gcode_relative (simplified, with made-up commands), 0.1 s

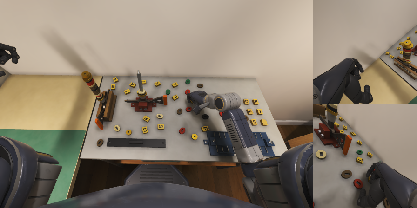R 445 -180 790, -3 7 -100, 93 38 0, 24, tips 16 20 107, 16 74 108, 6 44 74, -10 40 66, -21 39 60. L 419 499 1078, -1 -9 -100, -98 17 0, 26, tips 16 -19 107, 16 -75 108, 6 -44 74, -10 -40 66, -21 -39 59. Base. Head 1 60. Camera 99 2 1414, 50 1 -87, 2 -100 0

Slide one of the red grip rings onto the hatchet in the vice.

T1 G91 G1 X-0.5 Y1.3 Z-5.2 A0.0 B0.0 C0.0 S24.5
T2 G91 G1 X0.0 Y0.0 Z0.0 A0.0 B0.0 C0.0 S25.4
